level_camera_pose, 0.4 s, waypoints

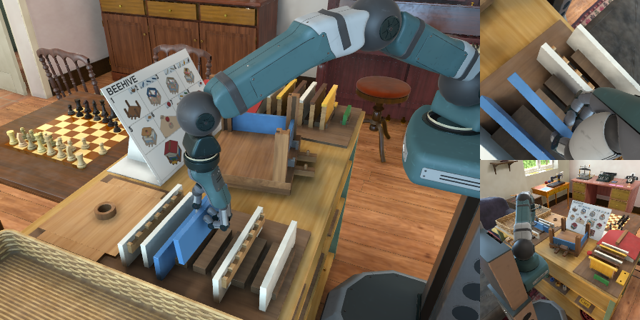R -94 498 601, -55 80 23, 74 60 -31, 2, tips 20 57 116, 23 72 95, 5 75 100. Base. Camera 611, 0 53 85, 100 0 0
R476624400445580523574560469002t500500500i500500500m500500500 B500500500

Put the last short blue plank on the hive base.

R479606408449580532568560458000t502510493i500499501m500499501
